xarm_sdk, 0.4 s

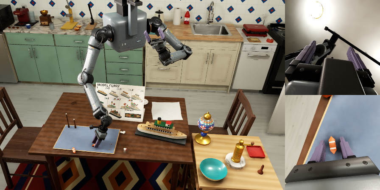R 400 -500 28, -4 -50 -87, -100 9 0, 42. L 384 -10 795, -12 -45 88, 78 50 37, 94. Base. Camera 1710 -924 1379, -70 44 -56, 53 85 1
right.set_servo_cartesian([400.0, -500.2, 27.9, 180.0, -29.9, -95.1])
right.set_gripper_position(384)
left.set_servo_cartesian([383.8, -9.9, 794.6, 22.4, 16.8, -50.5])
left.set_gripper_position(850)
base.move(0.0, 0.0, 0.0)

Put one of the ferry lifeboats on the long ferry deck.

right.set_servo_cartesian([400.5, -500.7, 27.9, 180.0, -29.9, -95.1])
right.set_gripper_position(22)
left.set_servo_cartesian([383.9, -9.9, 794.6, 22.4, 16.8, -50.5])
base.move(0.0, 0.2, 0.0)
